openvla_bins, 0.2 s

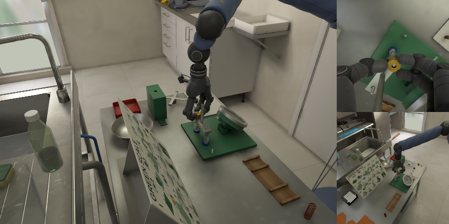R 116 13 971, 5 82 57, 64 -47 61, 14, tips 0 -20 158, 15 17 160, -15 16 160. Base. Camera 650, -3 -83 -55

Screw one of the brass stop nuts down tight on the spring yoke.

128 129 129 128 134 132 18 128 128 128 128 128 128 128 128 128 128 128 128
